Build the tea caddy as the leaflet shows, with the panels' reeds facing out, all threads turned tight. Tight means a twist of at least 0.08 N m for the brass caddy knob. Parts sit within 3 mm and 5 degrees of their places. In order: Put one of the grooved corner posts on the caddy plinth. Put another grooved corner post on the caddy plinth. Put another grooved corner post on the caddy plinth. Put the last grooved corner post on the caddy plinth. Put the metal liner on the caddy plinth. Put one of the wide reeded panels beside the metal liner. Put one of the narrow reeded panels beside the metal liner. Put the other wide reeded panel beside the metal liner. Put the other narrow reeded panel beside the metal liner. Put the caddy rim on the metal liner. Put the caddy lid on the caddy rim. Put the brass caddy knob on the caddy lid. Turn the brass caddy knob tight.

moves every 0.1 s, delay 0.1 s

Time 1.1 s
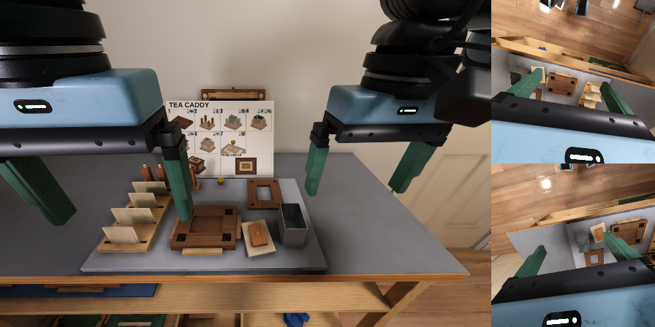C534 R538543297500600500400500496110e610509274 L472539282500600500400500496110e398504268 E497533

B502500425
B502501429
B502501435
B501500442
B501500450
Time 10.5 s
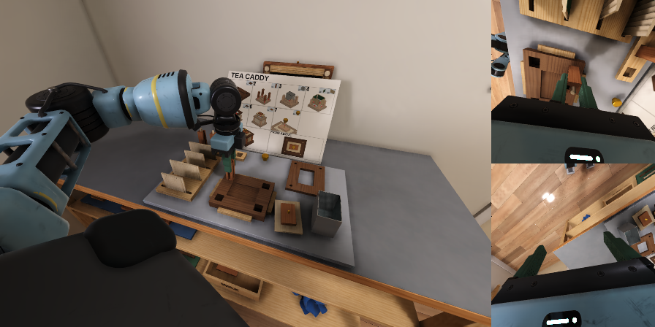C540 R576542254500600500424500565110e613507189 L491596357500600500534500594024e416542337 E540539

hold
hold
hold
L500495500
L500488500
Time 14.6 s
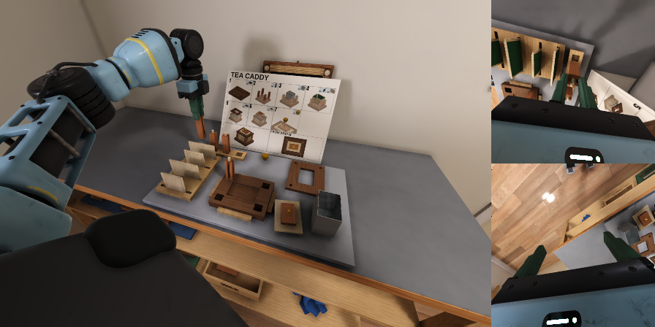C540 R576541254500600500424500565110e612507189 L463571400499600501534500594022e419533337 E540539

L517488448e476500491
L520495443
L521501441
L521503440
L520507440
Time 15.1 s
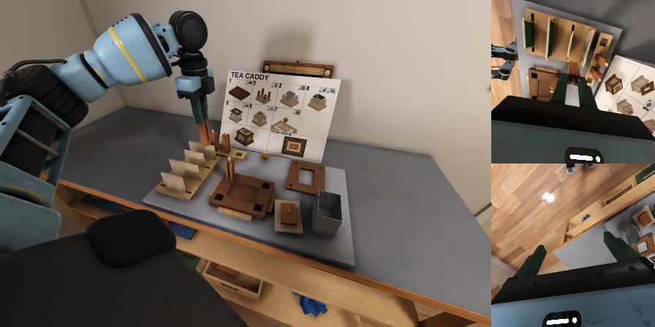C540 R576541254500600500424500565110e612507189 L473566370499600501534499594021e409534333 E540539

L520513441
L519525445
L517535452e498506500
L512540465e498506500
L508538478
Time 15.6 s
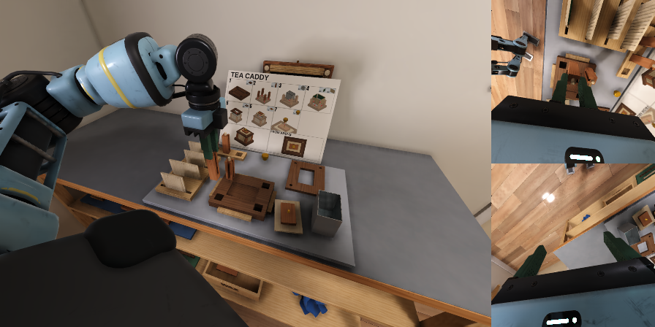C540 R576541254500600500424500565110e612507189 L482578341499600501534500594021e407537333 E540539

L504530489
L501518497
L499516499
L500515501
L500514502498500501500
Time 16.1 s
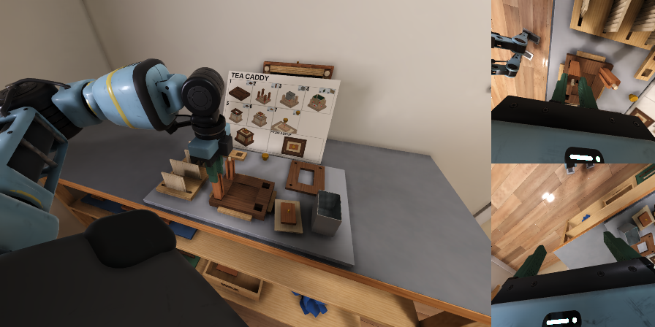C540 R576541254500600500424499565110e613507189 L484586337500600501534499594022e407539333 E540539

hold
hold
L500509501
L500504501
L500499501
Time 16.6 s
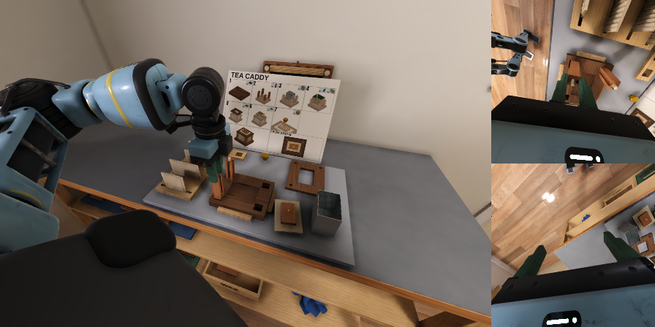C540 R576541254500600500424500565110e612507189 L483585337500600500534500594022e407538333 E540539

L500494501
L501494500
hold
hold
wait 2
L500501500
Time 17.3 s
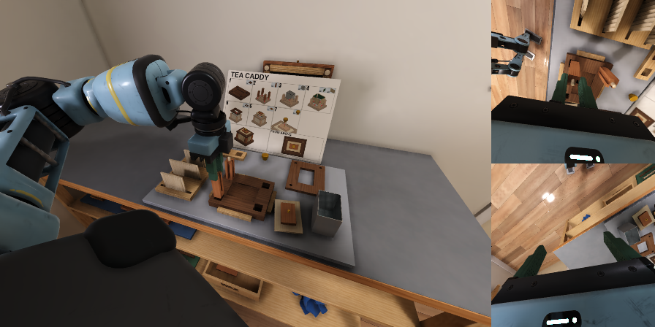C540 R576541254500600500424500565110e612507189 L484584337500600499534501594022e408538333 E540539

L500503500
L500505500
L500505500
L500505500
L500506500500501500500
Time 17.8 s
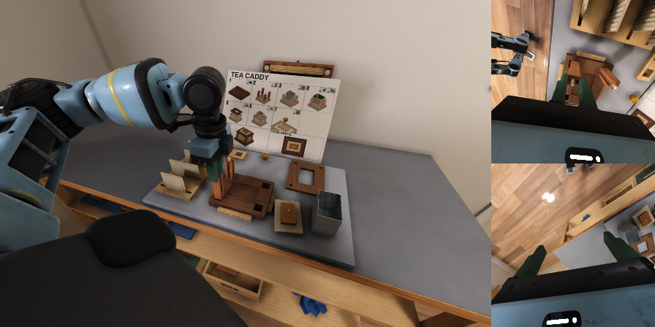C540 R576541254500600500424500565110e612507189 L484586337500600500534500594022e407538333 E540539

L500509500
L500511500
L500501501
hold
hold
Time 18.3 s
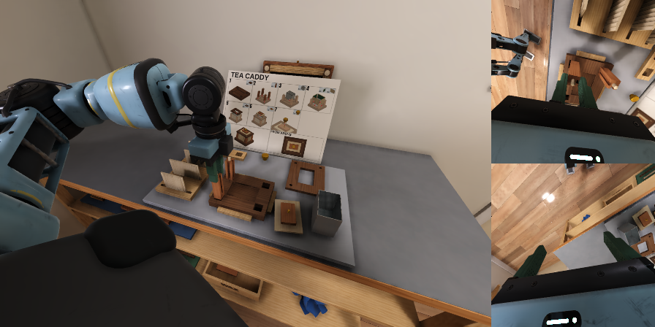C540 R576541254500600500424500565110e612507188 L484585337500600500534500594022e407539333 E540539

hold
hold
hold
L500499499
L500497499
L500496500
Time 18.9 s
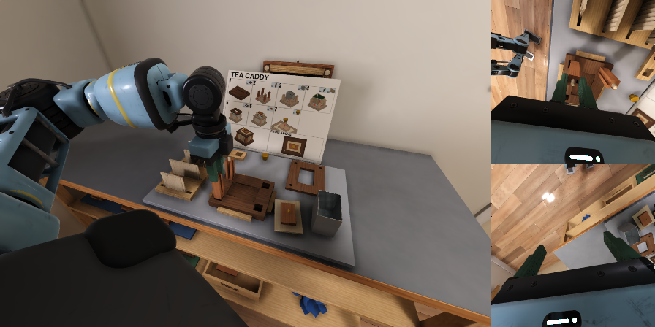C540 R576541254500600500424500565110e612507189 L484585337500600500535500594022e407538333 E540539

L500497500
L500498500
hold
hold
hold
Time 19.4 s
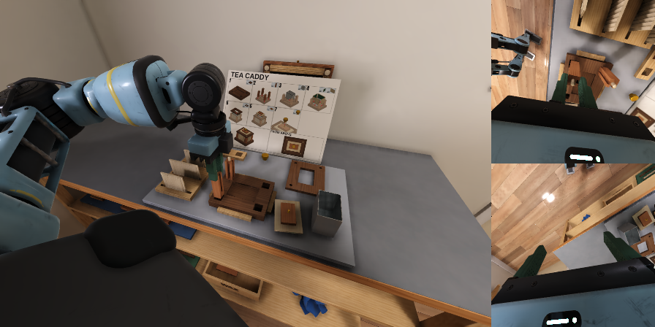C540 R576541254500600500424500565110e612507189 L484584337500600500535501594022e407538333 E540539

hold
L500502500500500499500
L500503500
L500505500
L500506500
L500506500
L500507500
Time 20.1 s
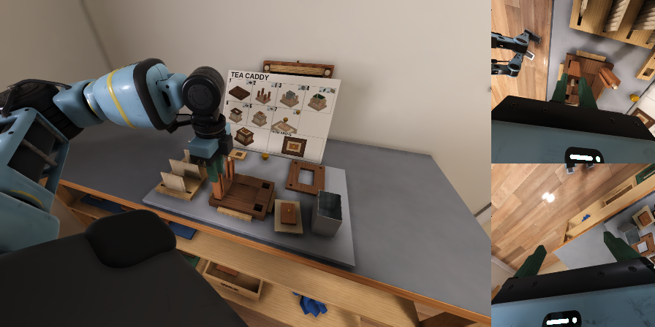C540 R576541254500600500424500565110e612507189 L484586337501600500535500594022e407539333 E540539

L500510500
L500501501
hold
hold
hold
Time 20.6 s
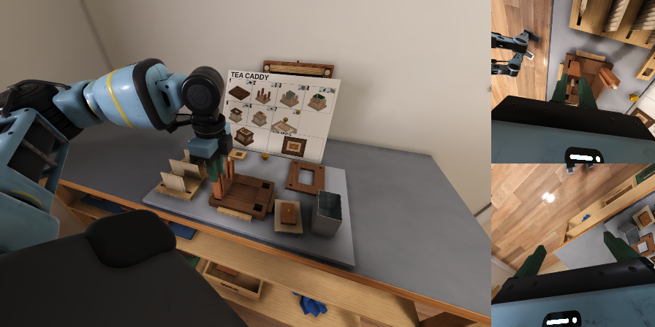C540 R576541254500600500424500565110e612507188 L484585337500600499535500594022e407539333 E540539

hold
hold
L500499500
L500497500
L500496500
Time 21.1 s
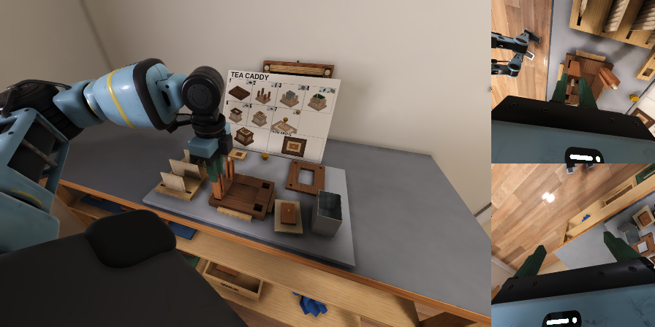C540 R576541254500600500424500565110e612507189 L484585337500600499535500594022e407539333 E540539

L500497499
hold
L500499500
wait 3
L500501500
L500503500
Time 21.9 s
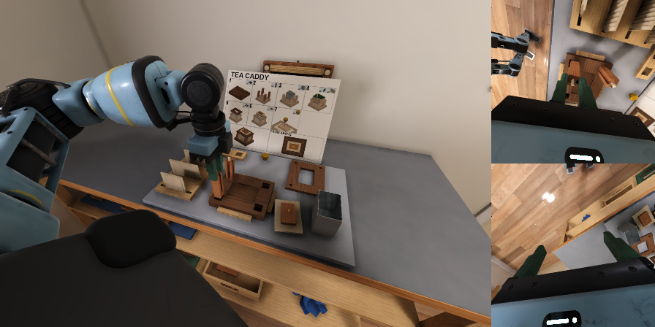C540 R576541254500600500424500565110e612507189 L484584337500600500535500594022e407539333 E540539

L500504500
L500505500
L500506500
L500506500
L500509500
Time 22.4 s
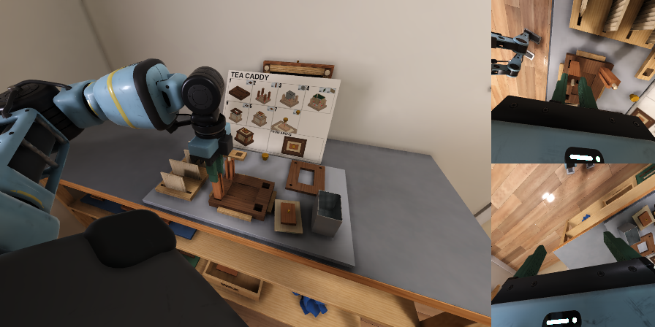C540 R576541254500600500424500565110e612507189 L484586337501600500535500594022e407539333 E540539

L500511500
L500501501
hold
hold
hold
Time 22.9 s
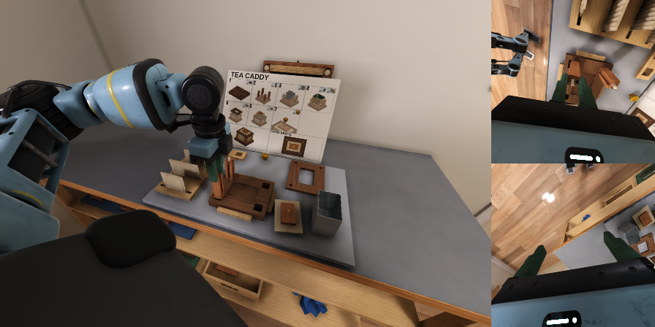C540 R576541254500600500424500565110e612507188 L484585337501600499535500594022e407539333 E540539

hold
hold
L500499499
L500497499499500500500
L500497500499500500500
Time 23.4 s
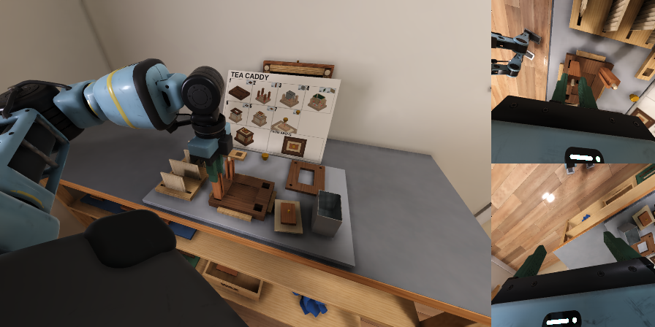C540 R576541254500600500424500565110e612507189 L484585337501600499534501594022e407539333 E540539

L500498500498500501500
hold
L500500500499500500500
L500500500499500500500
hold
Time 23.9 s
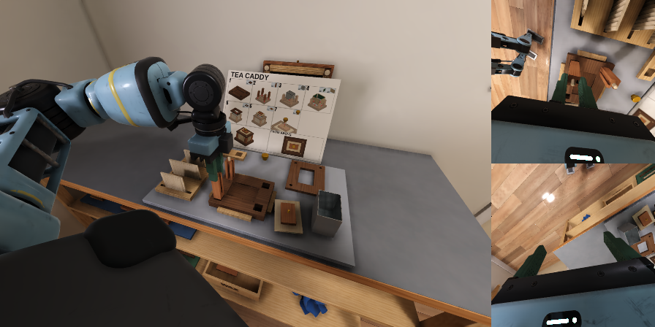C540 R576541254500600500424500565110e612507189 L484585337500600497535503594022e408539333 E540539

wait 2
L500501500
L500503500
L500504500
L500505500
L500506500
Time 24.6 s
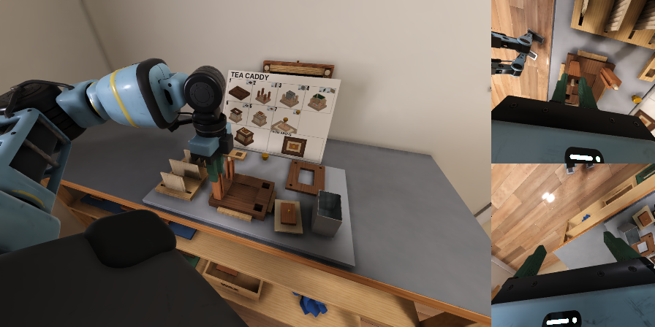C540 R576541254500600500424500565110e612507189 L484586337500600497535503594022e408540333 E540539

L500507500
L500506500
L500505500
L500505500
L500504500
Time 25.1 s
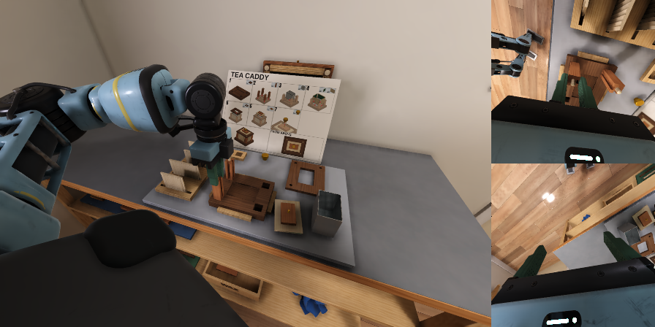C540 R576541254500600500424500565110e612507189 L484589337500600497535503594022e407541333 E540539

L500502500
hold
hold
L500502500500500500513
hold
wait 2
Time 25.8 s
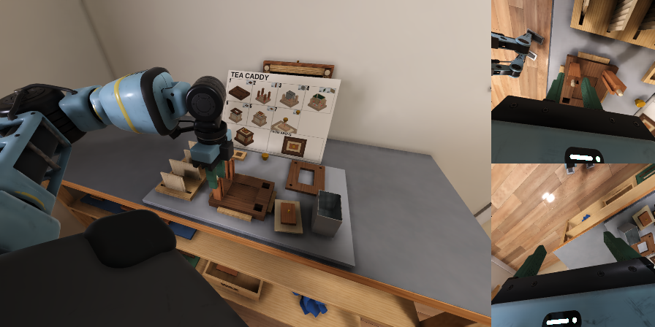C540 R576541254500600500424500565110e612507189 L484590337500600496535503594035e407541333 E540539

L500495500
L500487500
L500481500
L500480500
L499485505
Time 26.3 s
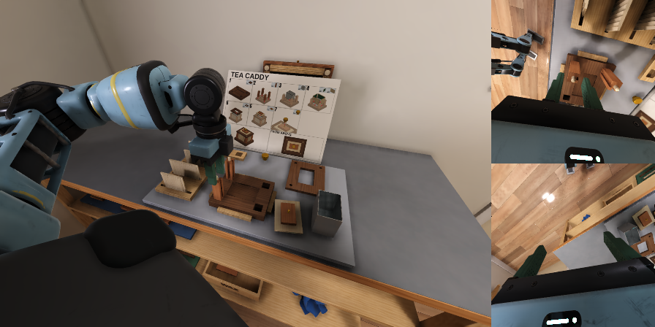C540 R576541254500600500424500565110e612507189 L484584337500600497535503594035e408539333 E540539

L498493513
L496498527
L492500543
L489501556501500500500e503497500
L488501563
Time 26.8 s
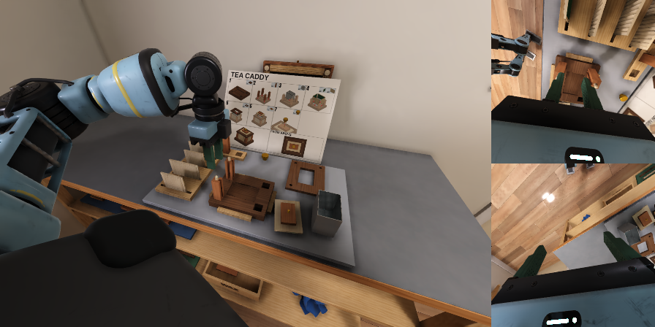C540 R576541254500600500424500565110e612507189 L481581352500600496535504594035e408539333 E540539

L489500566502499500500
L489500567
L488500565502500500500
L489501560
L491502549502500501500
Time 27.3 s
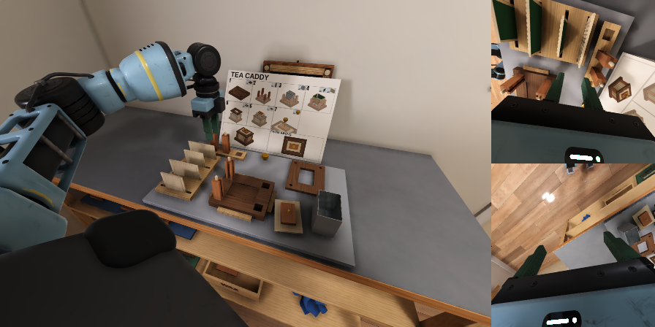C540 R576541254500600500424500565110e612507188 L475581387500600498534502594035e420538338 E540539

L495504534
L497504519502500500500
L499502507
hold
hold
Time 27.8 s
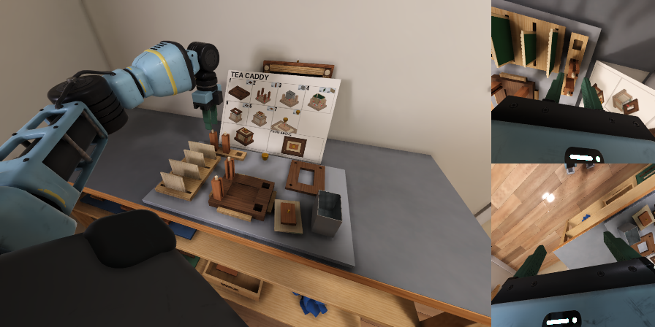C540 R576541254500600500424500565110e612507189 L473583400499600500534500594035e426538339 E540539

hold
L501509500
L500519500e497502500
L500525500e499506501
L500526500e497509500
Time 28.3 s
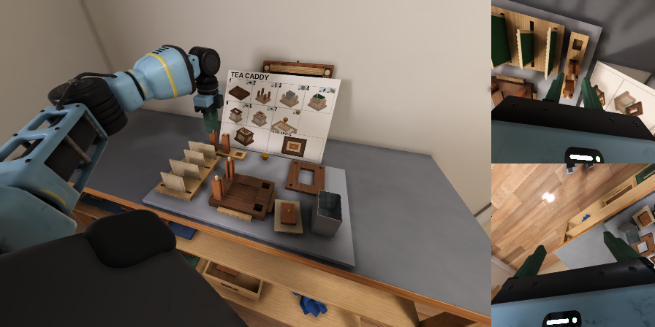C540 R576541254500600500424500565110e612507189 L473588400499600500534500594035e426540340 E540539

L500522500
L499514500500499500466
L500505500
L500503500
hold
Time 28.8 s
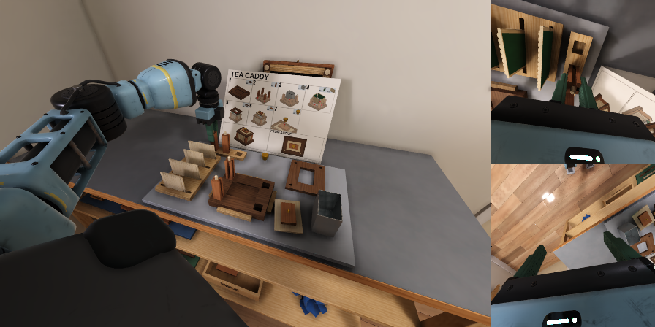C540 R576540254500600500424500565110e612507189 L473596400499600501533500594022e425542340 E540539

L500500500
L500492500
L500480500
L501464500
L501452499
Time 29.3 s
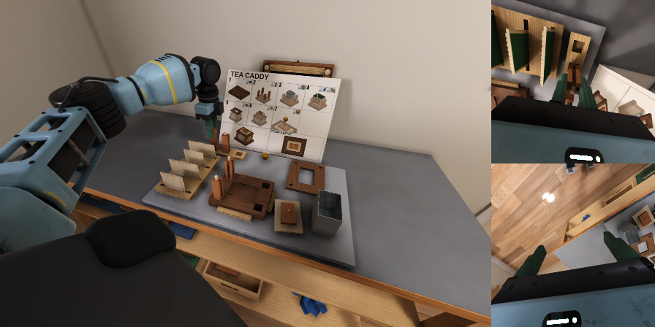C540 R576541254500600500424500565110e612507188 L473587400499600500533500594021e426539339 E540539

L505448495500496500500
L510450488500490500500e507478499
L520461477500480501500e505480498
L529473468500472500500e502488498
L534487462500467500500e500488497
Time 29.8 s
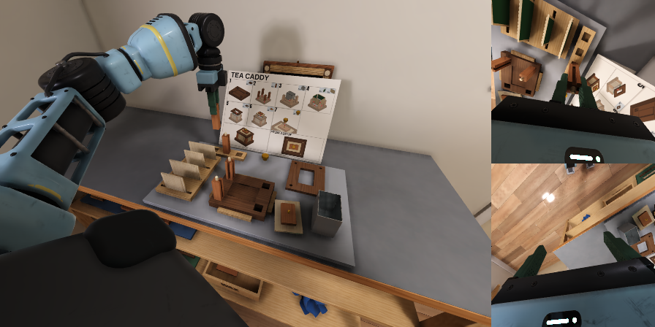C540 R576541254500600500424500565110e612507189 L481565391499600501506499600021e428530339 E540539

L536495459499465499500e501481496
L537500457499463500500e506483497
L538501457499462500500e511489499
L539506456499462499500e512493500
L538511456500462499500
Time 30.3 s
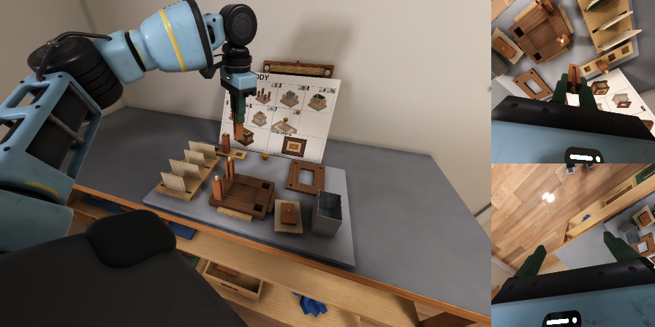C540 R576541254500600500424500565110e612507189 L501564367499600500440499580021e432523337 E540539

L537522458500463500500
L535535461499465499500
L527543470499473499500e516509504
L517544481500482499500e512511504
L509536490500490499500e506510503
